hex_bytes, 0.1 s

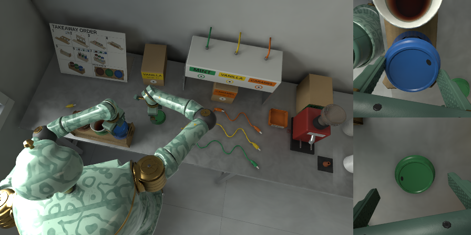R -103 1192 507, 0 100 0, 3 0 100, 110. L -279 1129 402, 0 100 0, 46 0 89, 82. Base. Camera 1277, 1 93 37, 100 -1 0

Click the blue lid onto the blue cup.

80080080080080080000A800800800800800800483800800800
